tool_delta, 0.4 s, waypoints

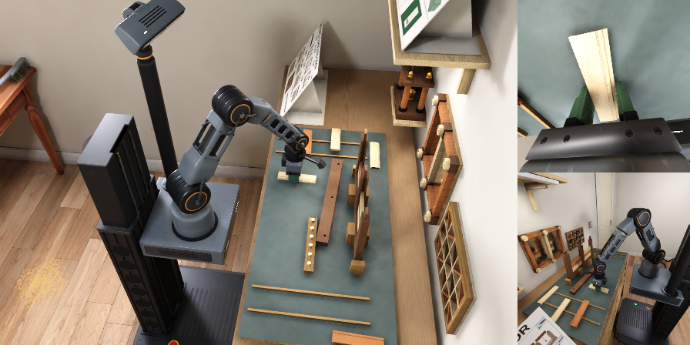R 93 1294 1234, 0 100 0, -18 0 -98, 35. Base. Camera 1322, -2 72 70, 100 3 0

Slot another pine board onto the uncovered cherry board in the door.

R532508406537527530492 B500500500
